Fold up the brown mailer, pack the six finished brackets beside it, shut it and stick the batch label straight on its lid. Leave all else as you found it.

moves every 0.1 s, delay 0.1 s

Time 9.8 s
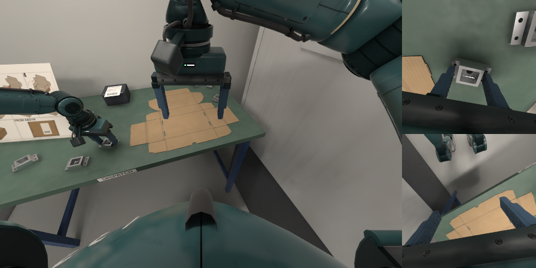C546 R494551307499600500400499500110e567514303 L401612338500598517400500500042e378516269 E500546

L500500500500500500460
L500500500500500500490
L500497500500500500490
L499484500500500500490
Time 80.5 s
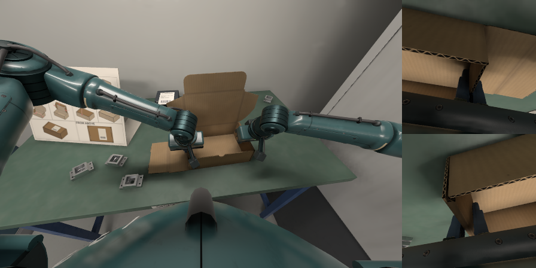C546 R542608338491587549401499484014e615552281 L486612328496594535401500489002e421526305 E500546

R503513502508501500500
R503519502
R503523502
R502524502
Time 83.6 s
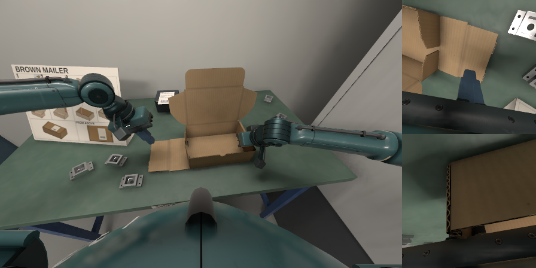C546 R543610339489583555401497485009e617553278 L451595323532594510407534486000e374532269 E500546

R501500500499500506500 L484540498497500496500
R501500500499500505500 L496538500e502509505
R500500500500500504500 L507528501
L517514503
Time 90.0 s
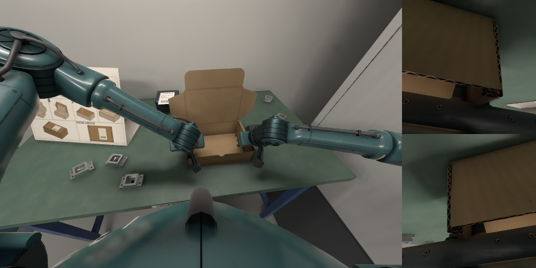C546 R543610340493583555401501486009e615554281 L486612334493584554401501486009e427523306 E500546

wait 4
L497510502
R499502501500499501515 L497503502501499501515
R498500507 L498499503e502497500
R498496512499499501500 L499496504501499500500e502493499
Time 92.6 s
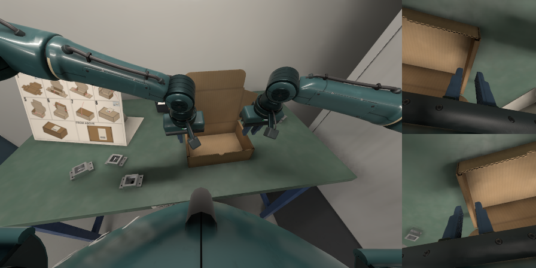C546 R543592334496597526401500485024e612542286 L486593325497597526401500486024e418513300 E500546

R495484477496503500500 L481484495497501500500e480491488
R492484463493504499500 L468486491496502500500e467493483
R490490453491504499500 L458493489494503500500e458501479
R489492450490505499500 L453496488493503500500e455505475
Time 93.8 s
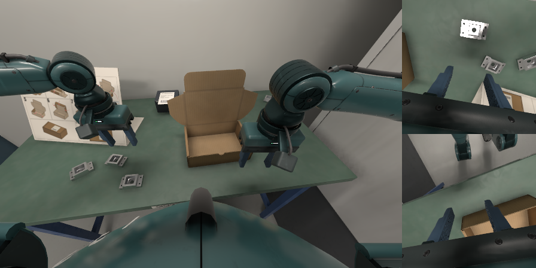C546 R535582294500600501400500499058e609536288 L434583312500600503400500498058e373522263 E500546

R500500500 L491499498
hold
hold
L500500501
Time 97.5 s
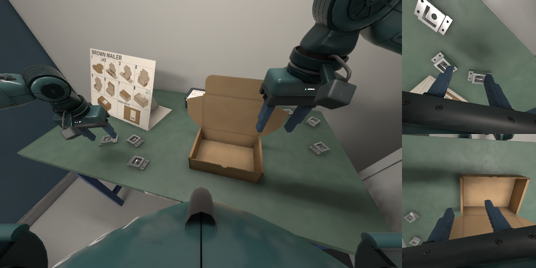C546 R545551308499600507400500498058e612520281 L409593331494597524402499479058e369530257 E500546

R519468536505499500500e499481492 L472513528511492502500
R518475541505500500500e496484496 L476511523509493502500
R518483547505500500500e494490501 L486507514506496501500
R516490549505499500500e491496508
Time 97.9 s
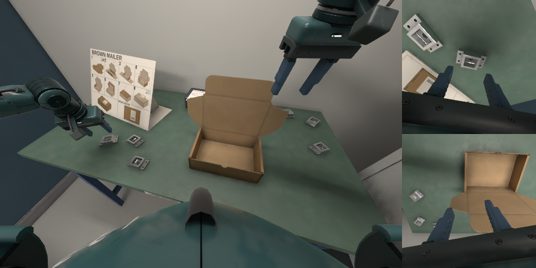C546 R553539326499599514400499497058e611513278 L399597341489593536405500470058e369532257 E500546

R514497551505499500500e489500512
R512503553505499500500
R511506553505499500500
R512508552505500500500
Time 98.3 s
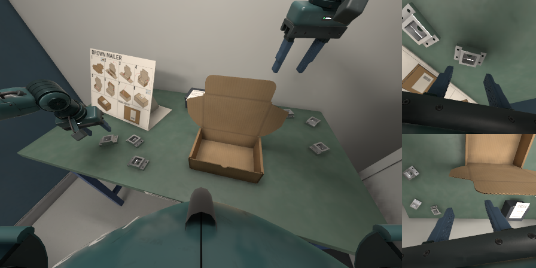C546 R559539345498598519400499495058e605513285 L399597341489593536405500470058e369532256 E500546

R514511551506500500500
R516514550506499500500
R519518547506499500500
R522523543506500500500
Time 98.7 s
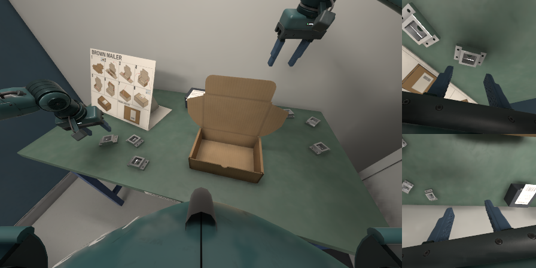C546 R565543367497597526400499494058e599517292 L399597341489593536405500470058e369532256 E500546

R526529538506500500500
R529533532505499500500
R531536525505499500500
R532539519506499500500
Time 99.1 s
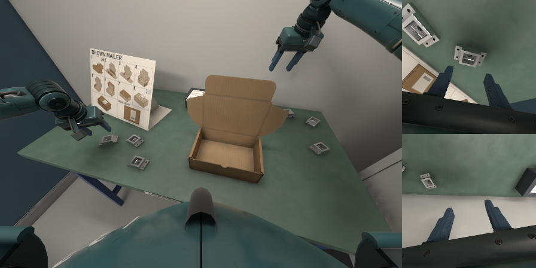C546 R579558383497594533400499493058e598525295 L399597341489593536405500470058e369532256 E500546

R533540513505500500500
R534541510505500500500e514519494
R534541510505499500500e512518493
R534541509504499500500
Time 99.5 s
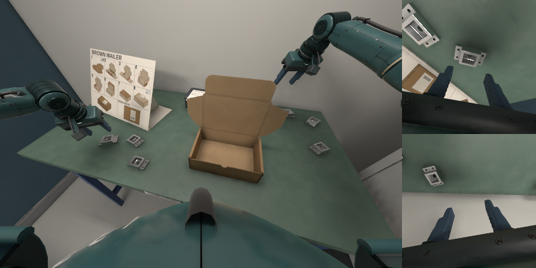C546 R592574388496592539400500492058e603534293 L399597341489593536405500470058e369532256 E500546

R534540509504500500500
R534540509504500500500
R531536508504500500500
R526531507504499500500
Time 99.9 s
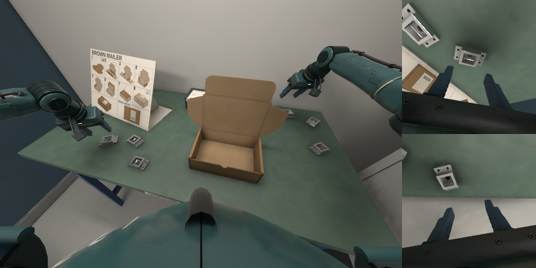C546 R607592392496590544400500491058e603543293 L399598341489593536405500470058e369532256 E500546

R515518504
hold
hold
hold
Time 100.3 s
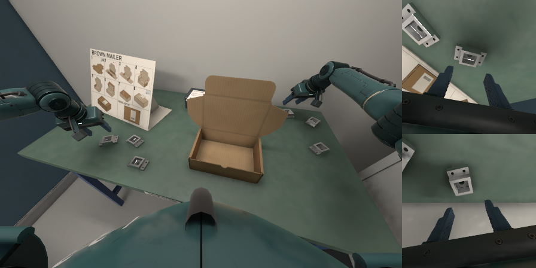C546 R613598393495588547401500490058e602546294 L399598341489593536405500470058e369532256 E500546

hold
hold
L500499501
hold
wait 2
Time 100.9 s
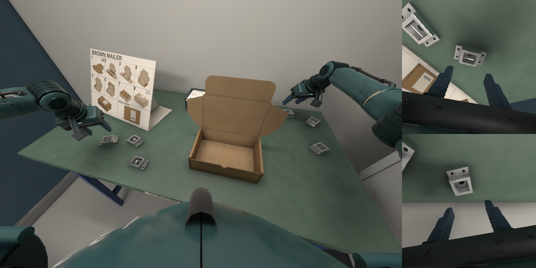C546 R613598393495588547401500490058e602546294 L399597341489593536405500470058e369532257 E500546

L500512503500501500500
L500524506
L500527505e502509508
L500523503
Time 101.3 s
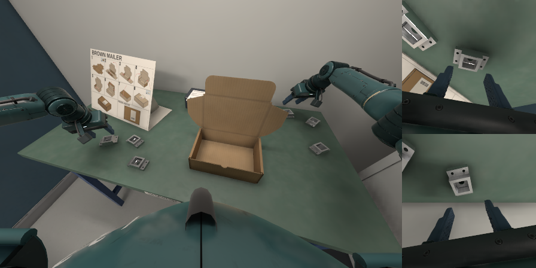C546 R613598393495588546401500490058e602546294 L399606343489593536404500471058e369534259 E500546

L499518501
L500513500
L501507500
hold
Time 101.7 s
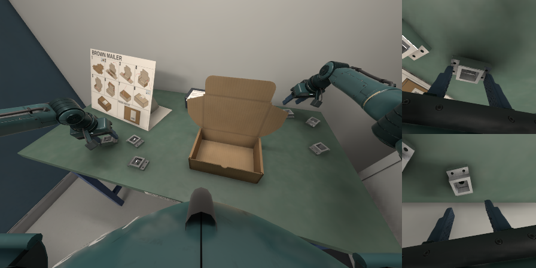C546 R613598393495588547401500490058e602546294 L399611343489593536404500471058e370536261 E500546

hold
L500500500499500500460
L500500500499500500460
L500500500500500500460
L500500500501500500460
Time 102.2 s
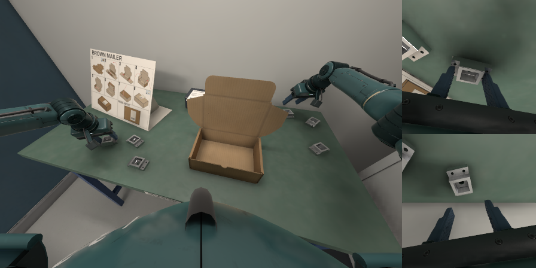C546 R613598393495588547401500490058e602546294 L399611343489593535404500471043e370536261 E500546

L500500500500500500490
L500501500500500500490
L500498500500500500490
L503485500
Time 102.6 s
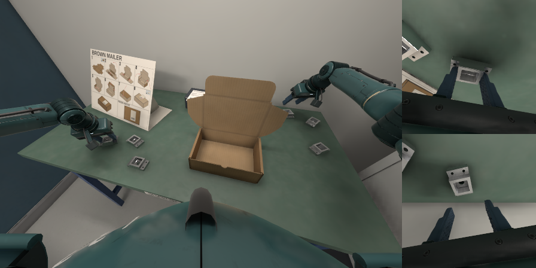C546 R613598393495588547401500490058e602546294 L399611343489593536404500471041e370536261 E500546

L510471500500501500500
R500500500 L525471497500504500500
L541478496500506500500e506489511
L549483496500507500500e510487518
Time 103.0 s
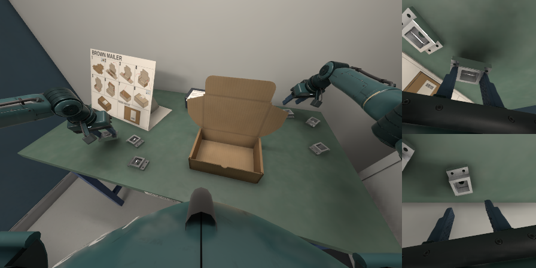C546 R613598393495588547401500490058e602546294 L407601342490593536403500474041e371532263 E500546

L550485495500507500500e513489522
R500499500 L550487494500507500500e515487523
L550488493500507500500
L551488492500507500500
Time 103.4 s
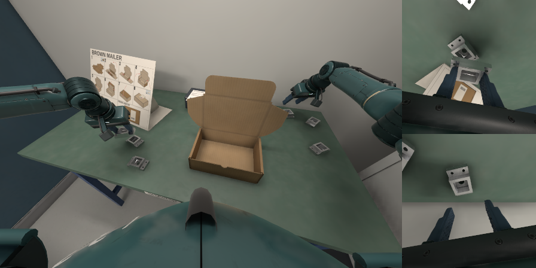C546 R613597393495588547401500490058e602546294 L429595340494593537401500485041e377527273 E500546

L550489490500507500500
L550489488500507500500
L549489488500507500500e526486524
L550489488500507500500e529485524
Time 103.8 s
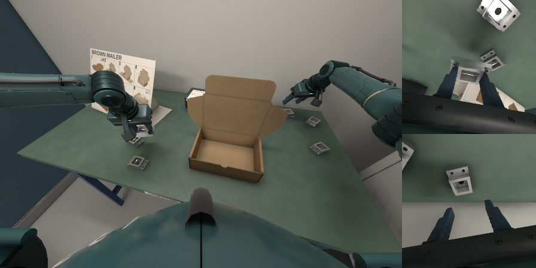C546 R613597393496588547401500490058e602546294 L451590335498593537400499495041e388521284 E500546

L550489488500507499500e532487523
L550491488500507499500e533489522
L550492488500507500500e535489521
L550495487500507500500
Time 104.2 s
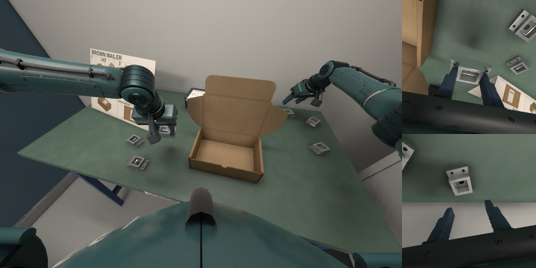C546 R613598393496588547401500490058e602546294 L474585330502593537400500506041e403516294 E500546

L550499486500507500500
L550504486500507500500
L548507486500507499500e543499514
L544508486500507499500
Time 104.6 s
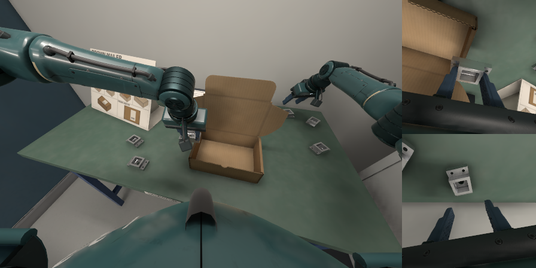C546 R613598393496588546401500490058e602546294 L496586323505593537401499516041e422515302 E500546

L537508488500506500500
L522506493
hold
hold
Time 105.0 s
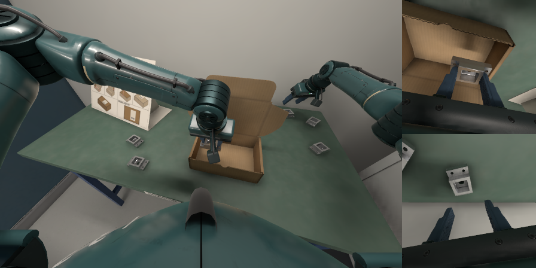C546 R612598393495588547401500490058e601546294 L509589319508593536403499523041e432516304 E500546

hold
hold
hold
L505506520
L510513538
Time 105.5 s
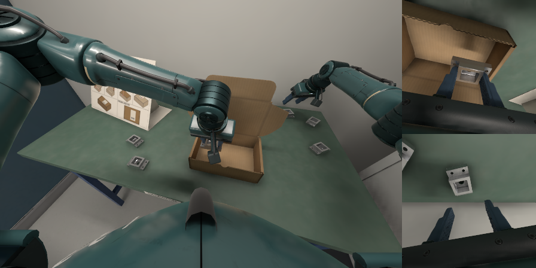C546 R613597393495588547401500490058e602546294 L509589320508593536403500523041e432518305 E500546

L510523539
L508529532501500499500e511520506
L504532518e508519505
L501532507e507518504
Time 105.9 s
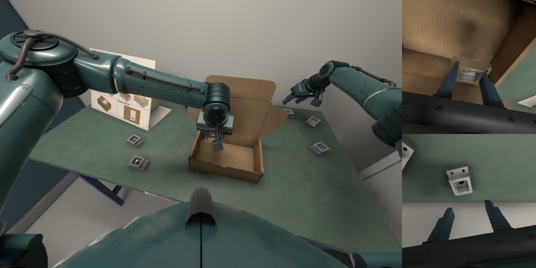C546 R613598393495588547401500490058e602546294 L513600336508593536403500522041e437527307 E500546

L500527501e503513502
L500520500
L500510500
L500503500
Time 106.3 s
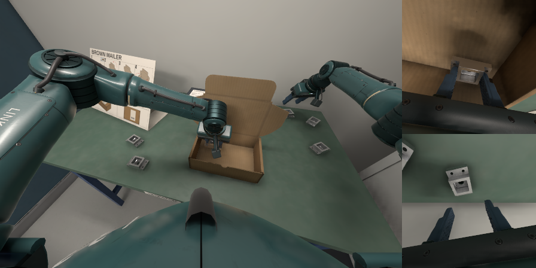C546 R613597393495588547401500490058e602546294 L513610336509593536403500523041e438531308 E500546

hold
hold
R503513497500502500500 L500500500
R506525494500503500500 L500500500500500500513
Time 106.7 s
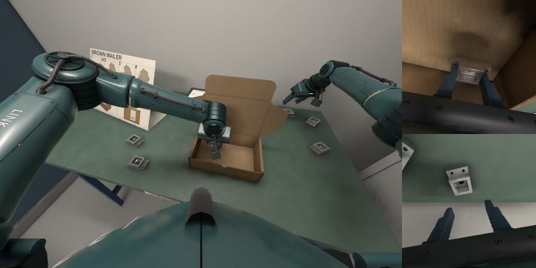C546 R613599393496588547400500491058e602547293 L513610336509593536403500523041e438531308 E500546

R506527495500502500500 L500499500
R503522498
R500517500e497505500
R500514500e497503500
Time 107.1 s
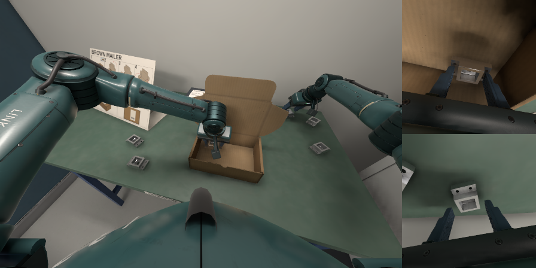C546 R614610391497588547400500493058e603551293 L513610336509593536403500523054e438531308 E500546

R500507500
R500502500500500500460 L500498500
R500500500500501500460 L500485500
R500500499500500500460 L497469500500501500504
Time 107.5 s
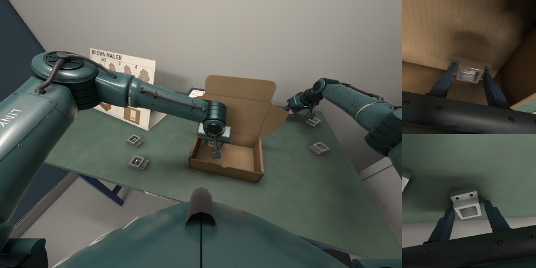C546 R614612391497588547400500493046e602552293 L513607336509593537403500523054e438529308 E500546

R500499499500500500460 L485464500499502501500
R500500500500500500490 L472469502498502501500
R500500500500500500490 L460485504497503501500e461489491
R500500500500500500490 L452500505496505501500e456497489
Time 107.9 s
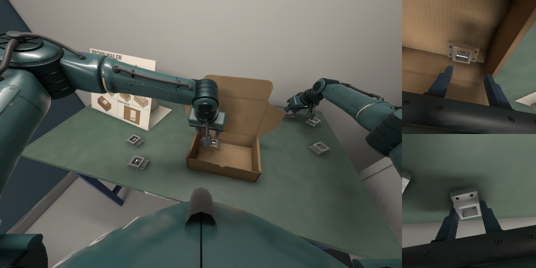C546 R614612391497588547400500493039e602552293 L499595338509594533404500527058e425523305 E500546

L449507504496505502500e455503487
R500497500 L449507504496505502500e458504485
R498483500 L449503503497505501500e457503481
R495467499500501500500 L447501503497505501500e458504478
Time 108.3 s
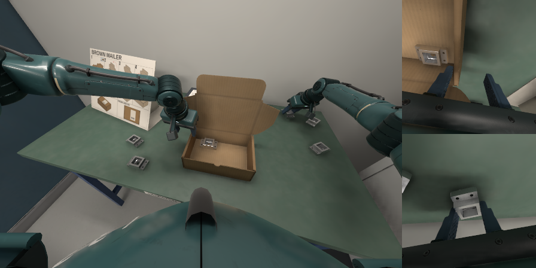C546 R614609391497588547400500493039e603550292 L479597339510595528406500534058e405524298 E500546

R487457496500502500500 L447499503496505502500e463503477
R479455493500502501500 L448498502496505502500e467502476
R474455492500502501500 L448498502496505502500
R472455491500502500500 L448498502497505502500
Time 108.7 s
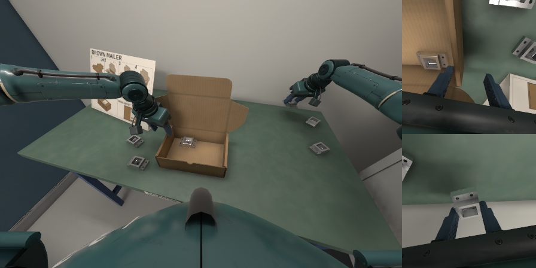C546 R605587388499588547400500497039e609541288 L453597340510597521409500542058e389526287 E500546

R472455491500502500500 L448499502497505502500
R472455492 L448501502496505502500
R472456492499502500500e497479500 L452502501497504502500e483504479
R471456491499502500500e495478502 L460503500497503501500e488502483
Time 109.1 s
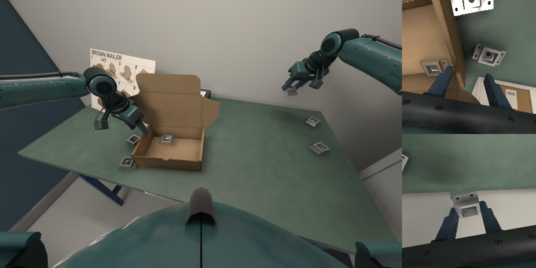C546 R594570385500588547400500500039e610533287 L434597341509598517412500548058e379529276 E500546

R471457489500502500500e495479501 L476502500498502501500
R470459487500502500500 L492502500
R469462484 L499502500
R467464480499502501500
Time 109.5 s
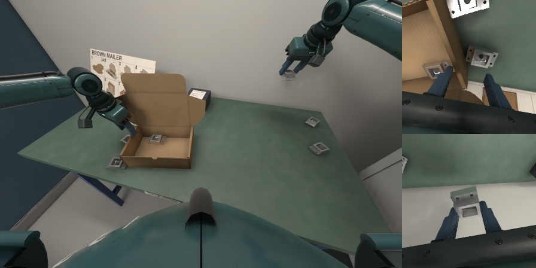C546 R581552379502588547400500503039e607524287 L428597341509598515413501549058e377529273 E500546

R466468475
R466472471500502500500
R467477467500503500500e500484493
R467483463
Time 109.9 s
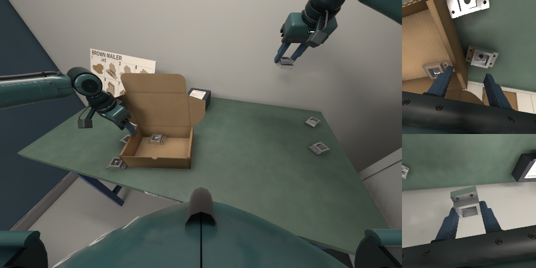C546 R566539367503588547400500507039e607517285 L428597341509598515413501549058e377529273 E500546

R467487461499502500500
R467490459499502500500
R467493458499502500500
R468494458
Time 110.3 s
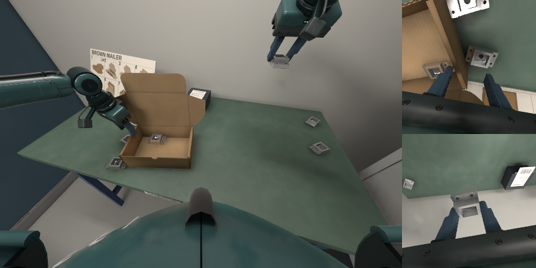C546 R552534349505588547401500510039e606513284 L428597341509598515413501549058e377529273 E500546

R468497458499502501500e493487499
R467500458499502501500e491486500
R466508460499502500500e487488504
R466516463499503500500
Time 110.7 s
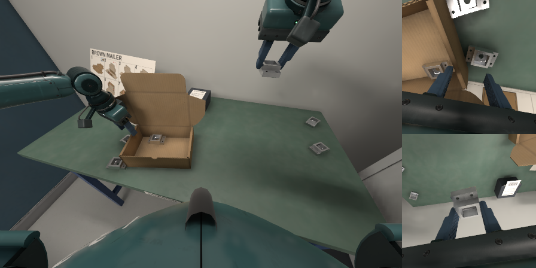C546 R536535329507588547401500514039e602508284 L428597341509598515413501549058e377529274 E500546

R468526469499503500500
R471535476499502500500
R475543484499502500500
R479548489500502501500
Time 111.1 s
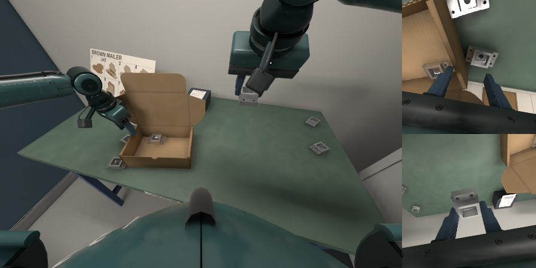C546 R525549320509588546402501517039e595508290 L428597341509598515413501549058e377529273 E500546

R483550494500502501500
R485551498499502500500e483516517
R486551499500502500500e481518517
R486550499500502500500e481520517
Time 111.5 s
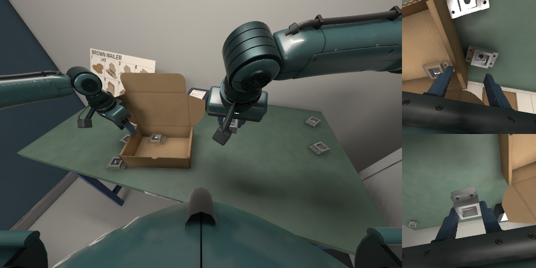C546 R518572318510588546402500521039e587515298 L428597341509598515413501549058e377529273 E500546

R487545499500502500500
R489539499
R494523499
hold
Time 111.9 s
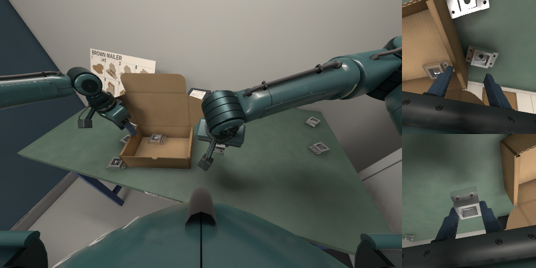C546 R514588318511588546403500523039e580523303 L428597341509598515413501549058e377529273 E500546

hold
hold
R500521503500501500500
R500542504
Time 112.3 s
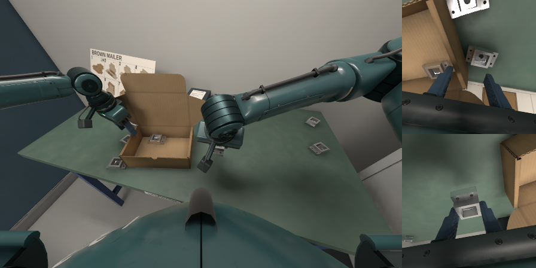C546 R514591318511588546403500523039e580526304 L427597341509598515413501549058e377529274 E500546

R500544503e495523506
R500537501e496518504
R500529500
R500520500
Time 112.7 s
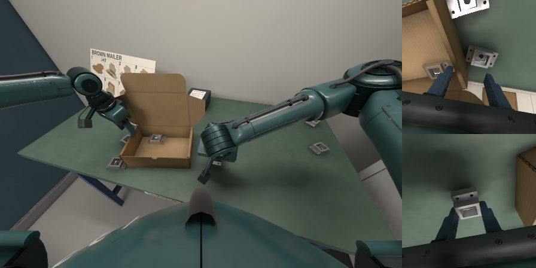C546 R514608319511588546403500523039e577535306 L427597341509598515413501549058e377529273 E500546

R500510500
hold
hold
hold
R500500500500500500510 L491513502
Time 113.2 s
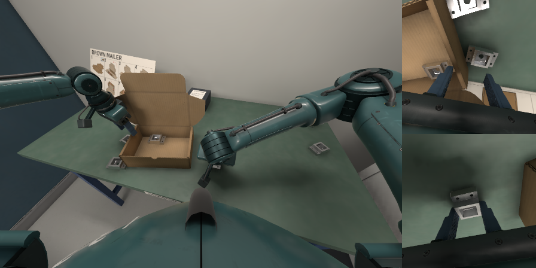C546 R514611319511588546403500523039e577537306 L427597341509598515413501549058e377529273 E500546

R500500500500500500508 L482525503500499501500
L480534504
L485543504
L492549503
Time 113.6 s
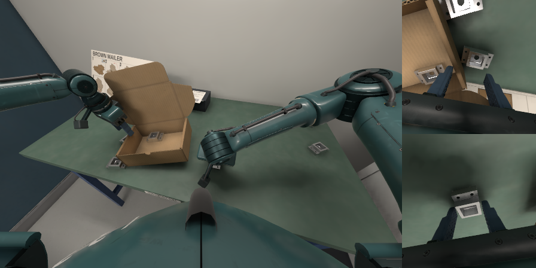C545 R514611320511588547403500523047e577537308 L421599343512598515413503549057e375532273 E500546

L501503504499500500500
hold
hold
hold
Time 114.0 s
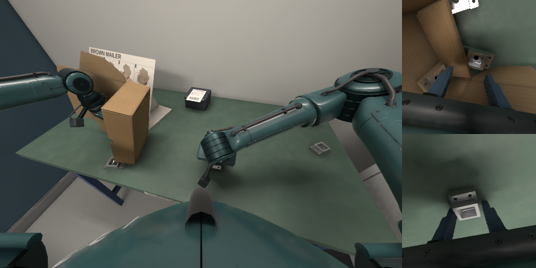C546 R514611319511588546403500523047e577536306 L421599342513598512413505550058e376532271 E500546

hold
hold
hold
hold
